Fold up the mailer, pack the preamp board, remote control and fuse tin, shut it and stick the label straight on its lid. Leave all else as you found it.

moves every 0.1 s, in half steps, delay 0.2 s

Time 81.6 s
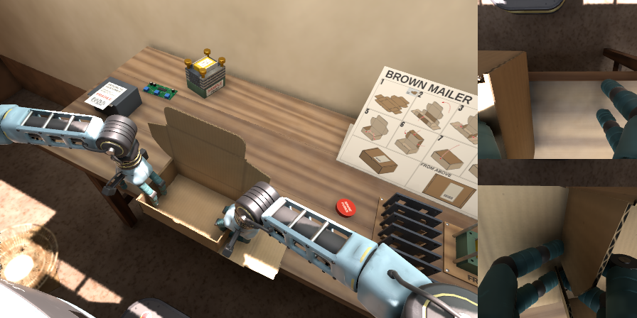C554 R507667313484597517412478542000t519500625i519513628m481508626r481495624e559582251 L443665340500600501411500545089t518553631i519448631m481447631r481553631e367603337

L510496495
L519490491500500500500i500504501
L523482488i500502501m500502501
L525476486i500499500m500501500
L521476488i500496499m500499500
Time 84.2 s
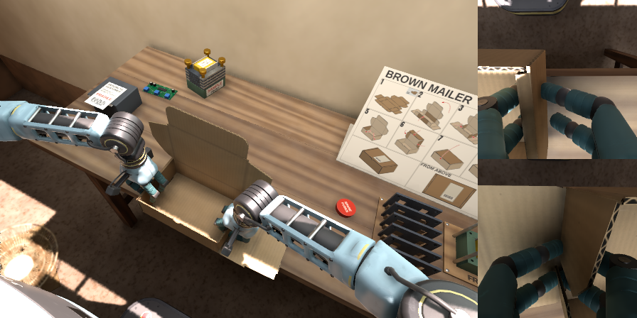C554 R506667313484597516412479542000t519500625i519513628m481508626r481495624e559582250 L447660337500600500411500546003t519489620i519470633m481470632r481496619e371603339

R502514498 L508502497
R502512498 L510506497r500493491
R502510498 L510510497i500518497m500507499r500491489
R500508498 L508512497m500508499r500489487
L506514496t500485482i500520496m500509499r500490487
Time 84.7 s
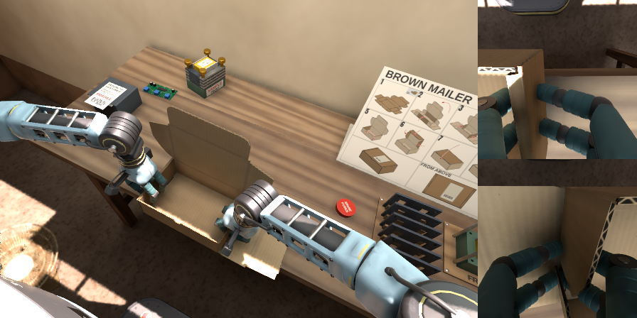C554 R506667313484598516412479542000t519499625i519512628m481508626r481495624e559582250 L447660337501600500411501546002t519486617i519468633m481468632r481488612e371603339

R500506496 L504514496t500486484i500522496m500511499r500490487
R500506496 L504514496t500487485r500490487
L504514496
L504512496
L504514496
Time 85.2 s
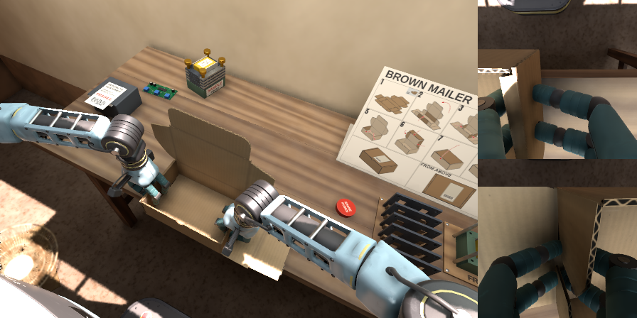C554 R507667313484598516412479542000t518499626i519512628m481508626r481495624e559582250 L448663337502600500411502545003t520484615i519465633m481465632r481485608e371604338

hold
R500506498
L504510496
hold
hold
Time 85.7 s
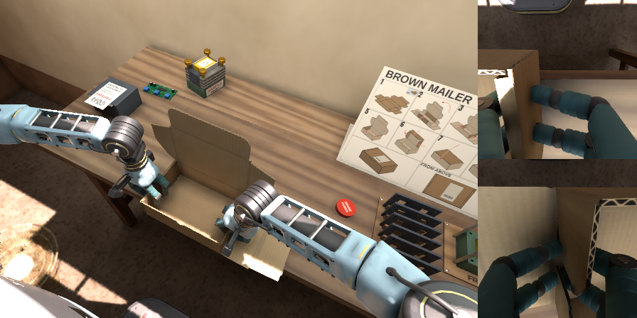C554 R507667313485598516412479542000t518499626i519512628m481508626r481494624e559582250 L448664337503600499411503545002t520482613i519464633m481464632r481483606e371604338

L504512496
L502516496
L502520496r500500495
L502522496
L502524496r500501496
L502526496r500500495
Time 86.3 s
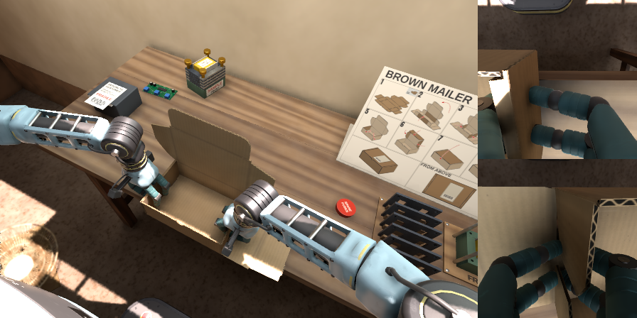C554 R506667313485598516412479542000t518499626i519512628m481508626r481494624e559582250 L448664337503600499411504546002t519481610i519463633m481463632r481483603e370604338

L502528496r500498495
L502530496r500497497
hold
L502530496
Lr500501505
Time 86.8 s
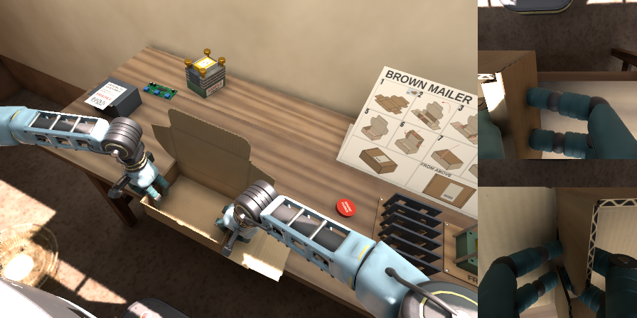C554 R506667313485598516412479542000t518499626i519512628m481508626r481494624e559582250 L448665338504600499411504546002t519480608i519462633m481462632r481482599e370605338

Lr500501506
hold
Lr500501506
Lr500500503
Lr500499500
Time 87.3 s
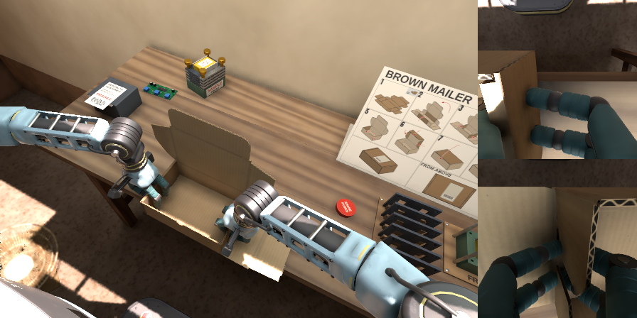C554 R506667313485598516412479542000t518499626i519512628m481508626r481494624e559582250 L448665338504600498411504546002t519480608i519462633m481462632r481483605e370605338

L504524496
R500508498 L504520496
R500510498500500500500 L504514496
R500510498504500498500 L504508494
R500510498506500496500 L504506494
R500508496511500493500
R500508496511500493500e505512492
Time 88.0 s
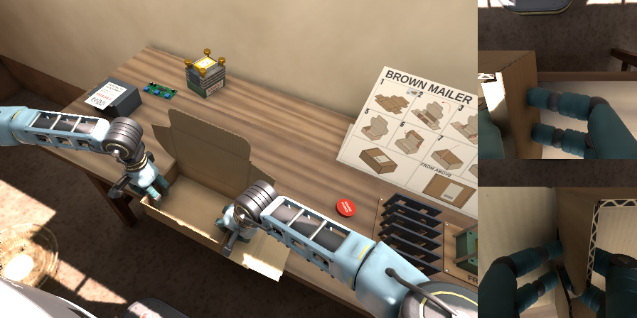C554 R506667313485597517412479542000t518499625i519512628m481508626r481494624e559582250 L448665338503600499411503546002t519481609i519462633m481462632r481483606e370605338

Re507518491
R500508498r500514492
hold
hold
hold
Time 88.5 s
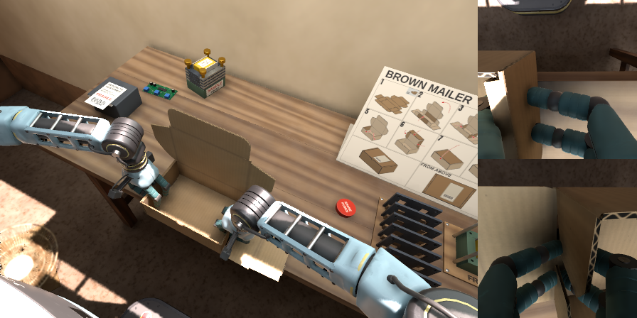C554 R506667313488597521411480541000t518499625i519512628m481508626r481494625e560584248 L448665337503600499411503546002t519481609i519462633m481462632r481483606e370605338

L502510496500496502500
L500510498500496500500
L500510500498498498500
L498510500498498496500
hold
R500508498502500498500
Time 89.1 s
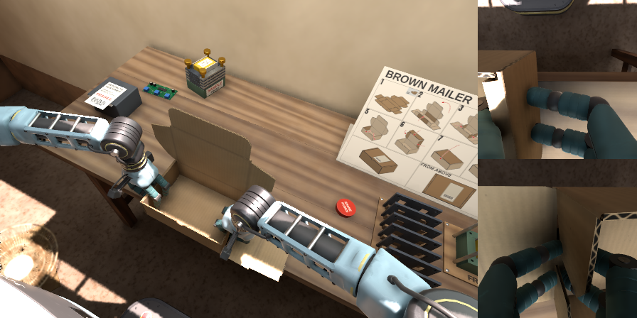C554 R506667313487597521411480541000t518499625i519513628m481508626r481494625e560584249 L448665338505600498411505546002t519481609i519462633m481462632r481483606e369605337

hold
hold
Lt500502503i500501500m500496500r500505507
Lt501520518i500493500m500493500r500510511
Lt501526519i500491499m500491499r500513511
Lt500525515i500492500r500514511
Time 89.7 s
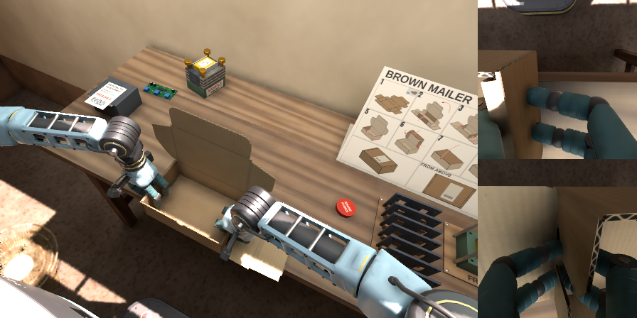C554 R507667313487597522411479541000t518499625i519513628m481508626r481494625e560584248 L448665337506600497411507545008t520485614i519460633m481460632r481486611e368605337

Lt500523507i500497500m500498500r500515510
Lt500522504i500504501m500504501r500515509
Lt500521502i500511501m500511501r500516507
Lt500518500i500510501m500512501r500517506
R500508498 Lr500517506
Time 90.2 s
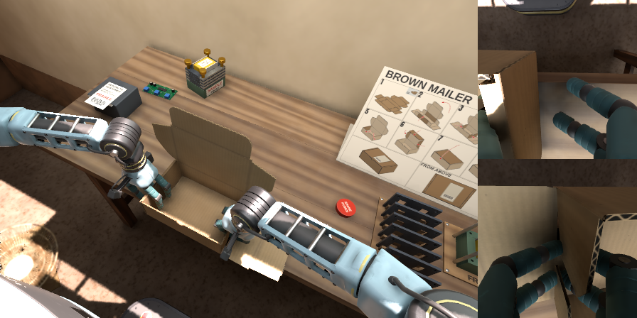C554 R507667313487597522411479541000t518499625i519513628m481508626r481494625e560584248 L448666337506600497411506545053t520524631i519455633m481455632r481508626e368605337

Li500504500m500506500r500516504
hold
hold
L496502500500500506500
L498502500499500512500
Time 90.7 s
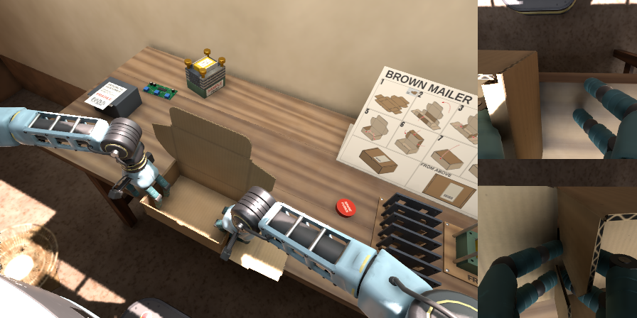C554 R507667313487597522411479541000t518500625i519513628m481508626r481494625e560584248 L448666337505600498411506545058t520535630i519460633m481461632r481527631e369605337

L498504500499500514500
L500508502499500512500
L500510500
L498510500
hold
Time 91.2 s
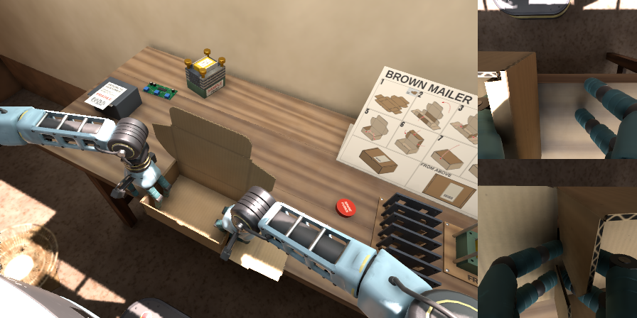C554 R507667313487597522411479541000t518500625i519513628m481508626r481494625e560584248 L448666337498600497411500545058t520535630i519461633m481462632r481528631e373605339

hold
R500504498t500506497i500487494m500488493r500511494
R500498498t500502499i500495498m500496498r500504498
R500486498t500499500i500501500m500501500r500499500
R498470498t500497500i500503500m500503500r500497500
R498446500t500495500i500505500m500504500r500495500
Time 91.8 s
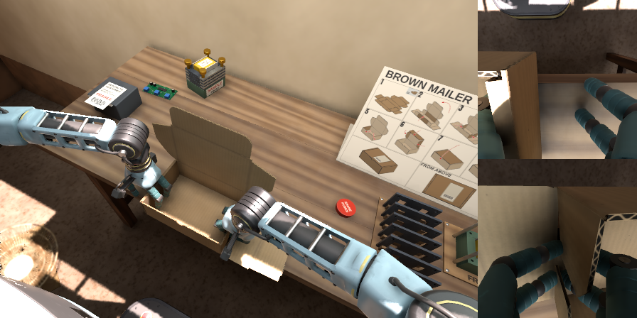C554 R507667313488597522411479541000t518499626i519514628m481509627r481494625e560583248 L448666337499600497411500545057t520535630i519461633m481462632r481528631e372605338

R494424502502494498500t500474504i500520502m500521503r500477504
R478406502507466493500t500466505i500525503m500527504r500470506
R461400507513430485500i500519502r500476505
R445418514520402478500t500485501i500509500r500486502e487460517
R436444521522386476500i500503500m500506500e479468534
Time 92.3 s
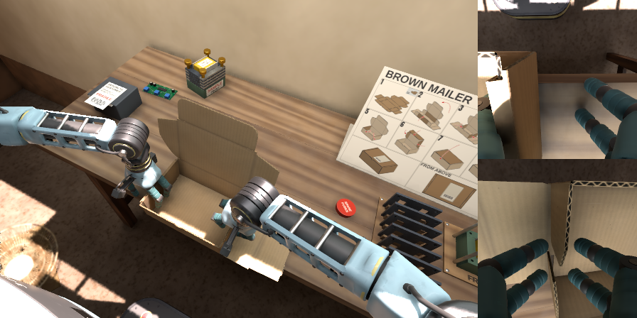C554 R505654313488596523407481532046t518471630i519533631m481529630r481471630e560578246 L448666337499600497411500545057t520535630i519461633m481462632r481528631e372605338

R434468527522380474500m500503500
R431480531522378474500r500498500
R431486531522378474500
R431490533524380474500t500499500
R431494537524380474500e466496555
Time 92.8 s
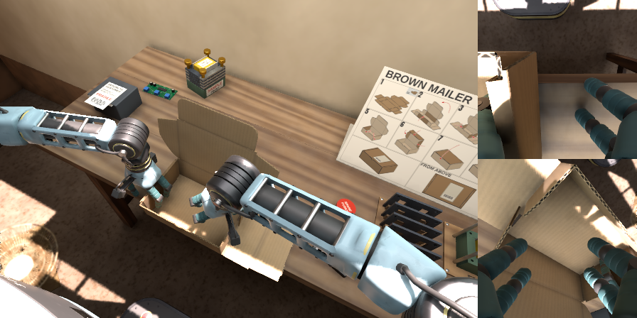C554 R493644318484595527412499453061t518462631i519539631m481538631r481462631e555574254 L448666337499600497411500545057t520535630i519461633m481462632r481528631e372605338

R426498544524380474500
R419512558524384476500
R414526571522392478500
R422534572518414481500
R439534561515438487500
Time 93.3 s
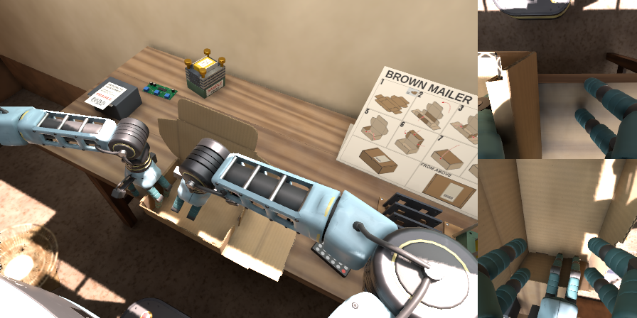C554 R477643327479594526478521405062t518461631i519539631m481538631r481461631e546575268 L448666337499600497411500545057t520535630i519461633m481462632r481528631e372605338

R463522539511464493500
R482512519
L498508500
hold
R500500498500500500500
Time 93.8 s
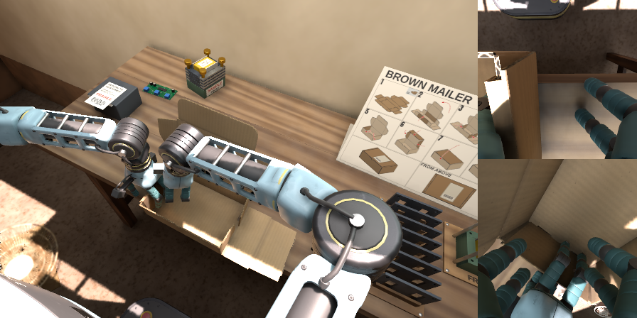C554 R467648337476594525514529405062t518461631i519539631m481538631r481461631e538579276 L448666337499600497411501545058t520535630i519461633m481462632r481528631e372605338

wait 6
R500500498
hold
hold
hold
R496508502
R494518504
R494522504
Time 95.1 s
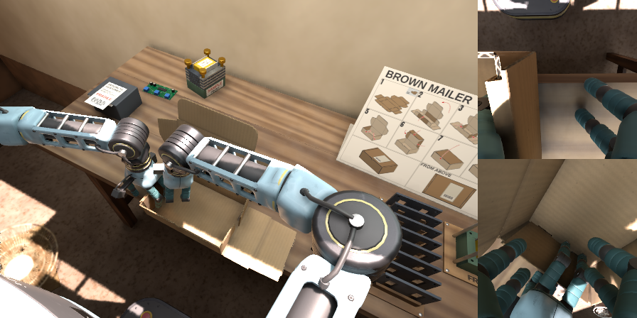C554 R468649336476594525514529405062t518461631i519539631m481538631r481461631e538579276 L448666337499600497411500545058t520535630i519461633m481462632r481528631e372605338

R496522502
R498520500
R498520500
R498522500
R498526502r500502501
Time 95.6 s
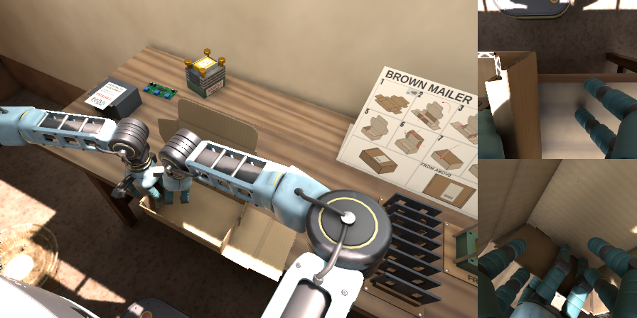C554 R466653337476594526515529406062t518461631i519539631m481538631r481459630e537581277 L448666337499600497411500545058t520535630i519461633m481462632r481528631e372605338

R498528502
R500528502r500506502
Rr500508502
Rr500511502
Rr500515502
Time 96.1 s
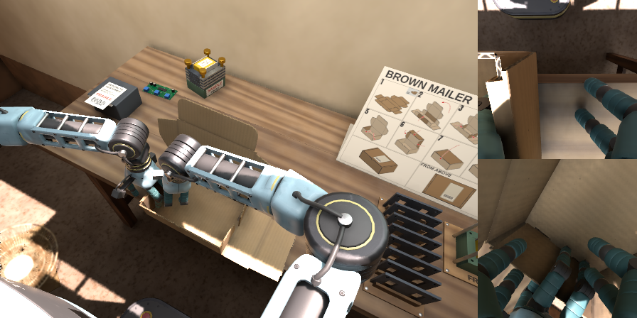C554 R465655337475593527515531406062t518461631i519539631m481538631r481452630e537582277 L448666337499600497411500545058t520535630i519461633m481462632r481528631e373605338

R506512498r500517501
Rr500520501
Rr500522500
Rr500523500
Rr500525499
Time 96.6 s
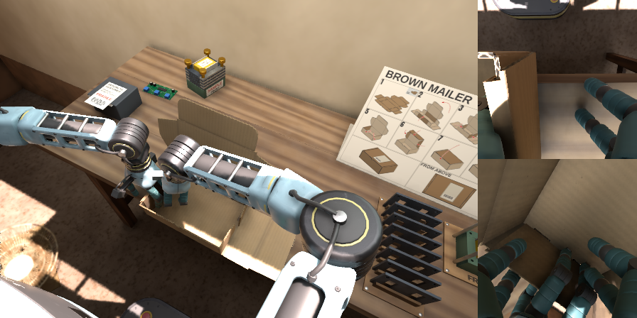C554 R465656338475593526515531406062t518461631i519539631m481538631r481451631e536583278 L448666337499600497411500545058t520535630i519461633m481461632r481528631e373605339

R506500494r500526499
R504484494r500527499
R506470494494502500500r500528498
R504460494488502501500r500527497
R506464496484502501500 Li500499500
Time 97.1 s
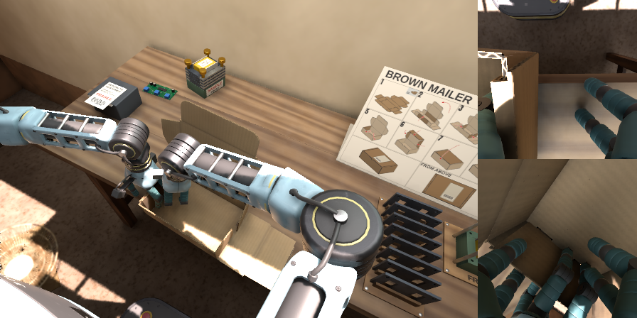C554 R466654338476594525515529406062t518461631i519539631m481538631r481461632e536582278 L448666337498600497411500546057t520535630i519462633m481460632r481528631e373605339

R508478497484500501500r500514497 Li500498500
R506494498486500501500r500506498
R504506498r500487502
R502514498r500482502e496500504 Lm500505500
R500516498r500483502e498500502
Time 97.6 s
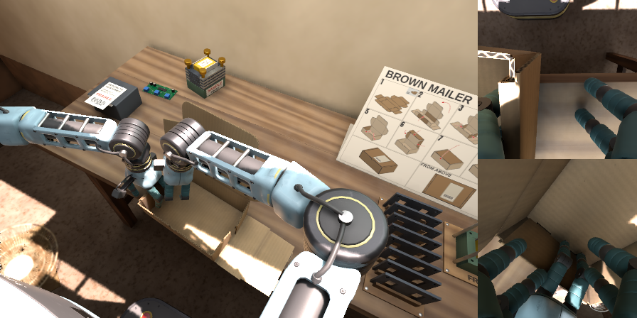C554 R467650337476596517514520403062t518461631i519539631m481538631r481479629e536581278 L448666337499600497411500546057t520535630i519462633m481461632r481528631e373605339

R500518498r500489500
R500524498r500489501
R500528500r500488501
R500532502r500488502
R502532502r500488502
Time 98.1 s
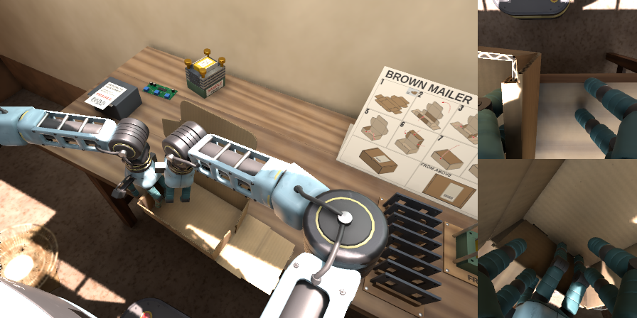C554 R467652336474595518514522403062t518461631i519539631m481538631r481467629e537581278 L448666337499600497411500545057t520535630i519462633m481461632r481528631e373605338

Rr500488502
Rr500489503
Rr500489503
Rr500489504
hold
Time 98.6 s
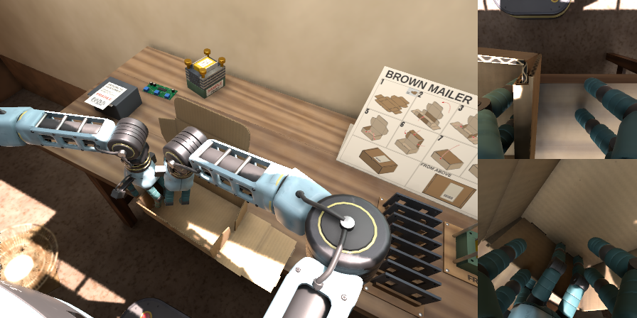C554 R467653336473594520515524404062t518461631i519539631m481538631r481461629e537582277 L448666337499600497411501545057t520535630i519462633m481461632r481528631e372605338

Rr500493503
Rr500498502
Rr500502502
Rr500505502
R504512504r500507501
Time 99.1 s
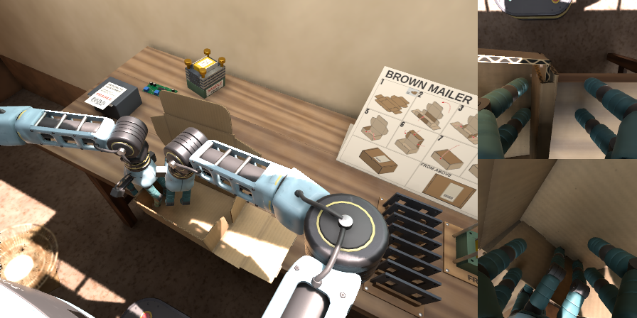C554 R467654336473594519515524404062t518461631i519539631m481538631r481451632e537582277 L448665337500600496411501545056t520535630i519462632m481463632r481528631e372605338

R504510504r500509501
R502506504r500511501
R502506502r500511501
R502504500r500511501
R504506498r500511500
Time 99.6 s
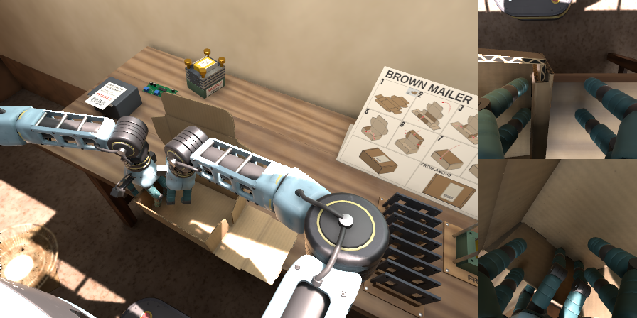C554 R468653337474595519514523404062t518461631i519539631m481538631r481455632e537582277 L448665337500600496411501545056t520535630i519462632m481463631r481528631e372605338

R504506496r500510500
R506498494
R509498493r500497499
R511498493r500495499
R511500493
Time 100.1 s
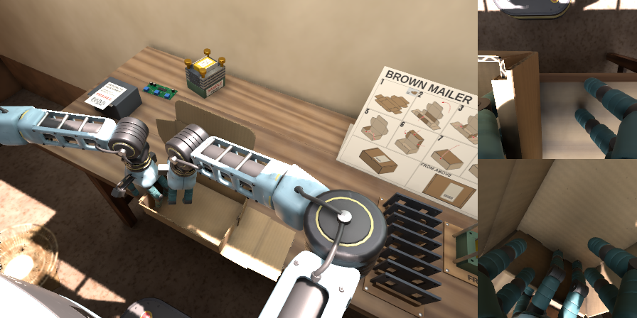C554 R469654336475596516514520403062t518461631i519539631m481538631r481466632e537582277 L448666338499600497411501545058t520535630i519461633m481464631r481528631e372605338

R511500493
R511500493
R511498493
R511494493
R509490493
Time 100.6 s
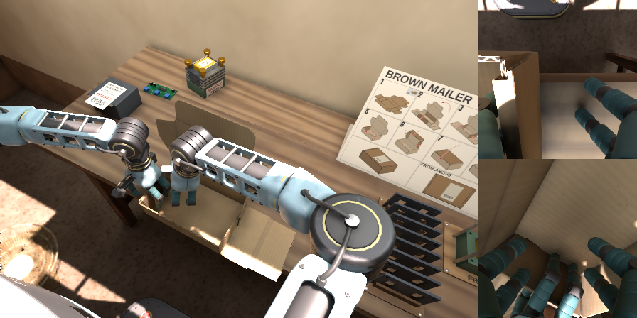C554 R471654335476596516514520403062t518461631i519539631m481538631r481461631e539582276 L448666338499600497411501545058t520535630i519461633m481464631r481528631e372605338

R506490494
hold
hold
hold
R513516487487534491500t500501500i500499500m500499500r500501500
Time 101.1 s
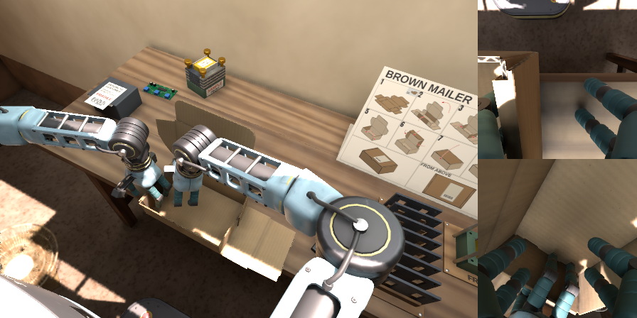C554 R472652334476596516514520403062t518461631i519539631m481538631r481461631e540581275 L448666338499600497411500545058t520535630i519461633m481464631r481528631e372605338

R526534476476568480500t500506500i500491500m500491500r500509500
R539552465464596471500t500503500i500497500m500498500r500503500
R543562465464600469500t500508500i500488499m500488499r500512499
R536564473472576478500t500499500i500502500m500502500r500498500
R526560480483546487500
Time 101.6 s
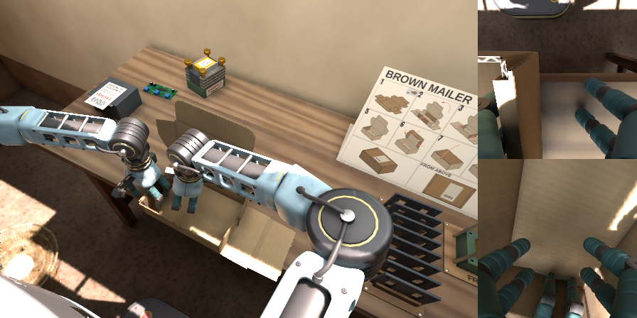C554 R478659330493600507473505404051t518466631i519533631m481533631r481467631e536580278 L448666338499600497411500545058t520535630i519461633m481464631r481528631e372605338

R515548487493520493500 L498504498
R509536493 L500500496
R504524494 L502496496
Rt500500501m500502501 L506492494
R504524496i500502501 L510490497r500501500
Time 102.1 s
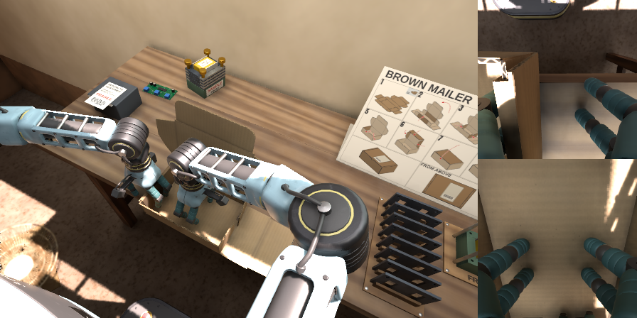C554 R481667328500600500454500411054t518464630i519534630m481534630r481465631e534582280 L448666337498600497411500545058t520535630i519460633m481464632r481528631e373605338

Ri500503502r500499501 L510490495
Rm500503502r500498501 L508494497
Rt501500501m500504502 Lt499498500r500501500
Ri500503502 Lt499496501
Ri500504501
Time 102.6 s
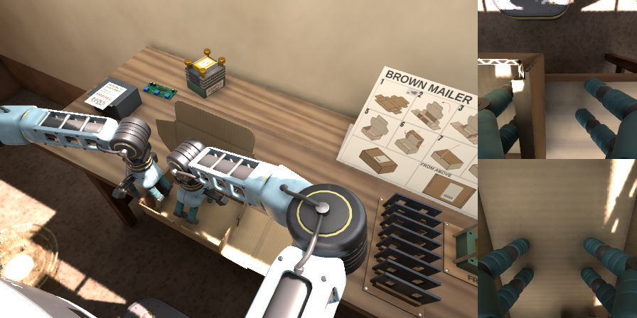C554 R481666328500600500454500411054t518464631i519535631m481534631r481465631e533582280 L449664337498600497411499545058t520534630i519460633m481465632r481529631e374605339

Ri500504501m500505501
Rr500497500 Lt500498500
hold
Ri500505501m500505501r500496500
Rt501499500m500506501 L504498500
hold
Ri500505501
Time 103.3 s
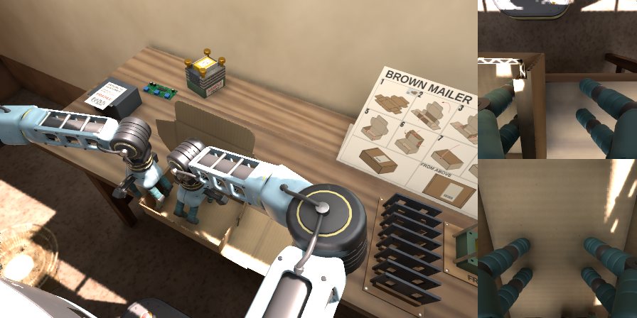C554 R481666328500600500454500411054t518465631i519535631m481535631r481463631e533582280 L449664337498600497411499545054t519530631i519460633m481465632r481529631e374605339

Rm500506501r500499500 L504500498
hold
Rr500500501
Rt501498501i500506501m500507501
Rr500501501 L502488498t499506500i500504498m500499499r500507500
L504468498
Rt500498500m500507501 L506438496
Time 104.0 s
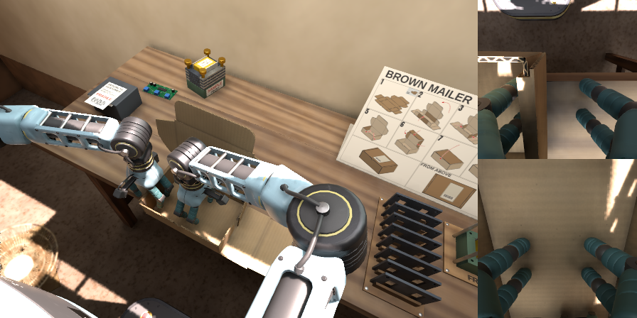C554 R481666328500600500454500411054t519465631i519535631m481535631r481463631e533582280 L449664337498600497411499545054t519530631i519460633m481465632r481529631e375605339

Rt500497500r500501500 L504406496t500502500e505458508
Ri500506501m500508501 L502400494500518494500
L498414494506550480500
Rr500502500 L494446496509580469500
Ri500506501 L494474498511598461500
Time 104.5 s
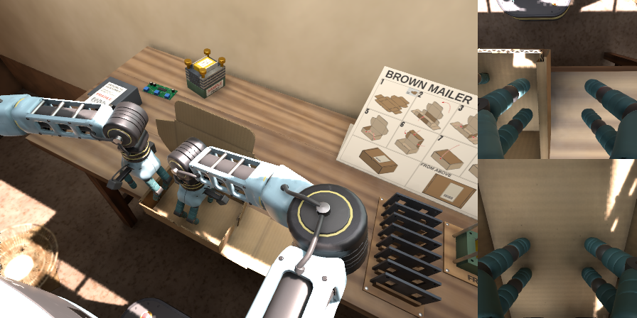C554 R481666328500600500454500411055t519465631i519536631m481535631r481463631e534582280 L450650336500600498413501549055t518536631i519464631m481464631r481536631e373598340

L496492502513606457500
Rt500496501 L496502502514608455500
Ri500507501m500508501 L498506504514608455500
L498508504514608455500
Rr500502500 L499512508516608455500
